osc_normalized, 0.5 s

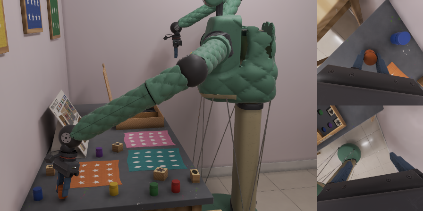R 322 -584 394, 0 0 -100, 0 -100 0, 110. L 686 874 35, 16 20 -97, 76 -65 0, 32. Base. Camera 223 1929 635, 9 -97 -24, -100 -9 -1

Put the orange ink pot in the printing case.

[-0.002, -0.001, 0.000, 0.000, 0.000, 0.000, -1.00, -0.070, -0.244, 0.473, -0.001, 0.000, -0.014, 0.59, 0.000, 0.000, 0.000]
